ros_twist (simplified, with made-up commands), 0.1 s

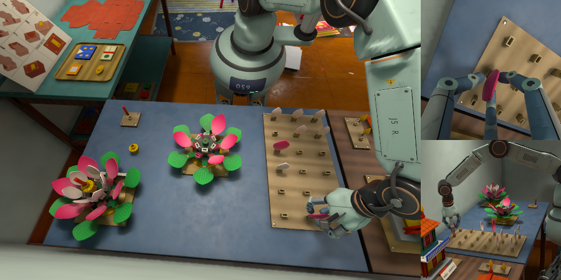R 567 190 62, 0 -17 -98, -100 -1 0, 25, tips 0 -21 146, 18 10 146, -17 10 147. Base. Camera 687 -99 652, -50 -5 -86, -7 100 -1

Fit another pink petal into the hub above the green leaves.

twist: {linear: {x: 0.000, y: 0.000, z: 0.000}, angular: {x: 0.00, y: 0.00, z: 0.00}}
gripper: {position: 0.023}
thumb: {thumb_x: 0.000, thumb_y: 0.019, thumb_z: 0.000}
index: {index_x: -0.020, index_y: -0.004, index_z: -0.003}
middle: {middle_x: 0.022, middle_y: -0.015, middle_z: -0.001}
cmd_vel: {linear: {x: 0.000, y: 0.000}, angular: {z: 0.00}}
